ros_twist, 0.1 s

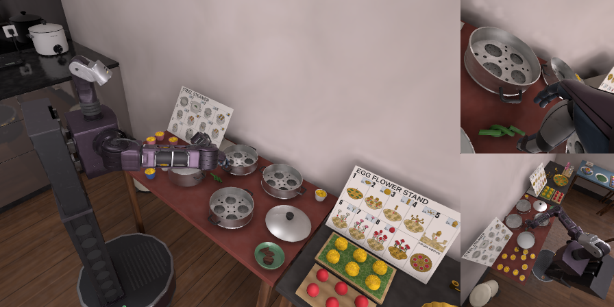R 541 -90 107, 0 -1 -100, 93 -37 1, 58, tips 13 4 105, 20 74 106, 5 76 105, -8 34 55, -18 33 50. Base. Camera -71 -1013 1044, 47 64 -61, 83 -56 4

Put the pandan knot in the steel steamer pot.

twist: {linear: {x: 0.000, y: 0.000, z: 0.000}, angular: {x: 0.00, y: 0.00, z: 0.00}}
gripper: {position: 0.039}
thumb: {thumb_x: 0.000, thumb_y: 0.000, thumb_z: 0.000}
index: {index_x: 0.000, index_y: 0.000, index_z: 0.000}
middle: {middle_x: 0.000, middle_y: -0.018, middle_z: 0.000}
ring: {ring_x: 0.000, ring_y: 0.000, ring_z: 0.000}
little: {little_x: 0.000, little_y: 0.000, little_z: 0.000}
cmd_vel: {linear: {x: 0.000, y: 0.000}, angular: {z: 0.00}}
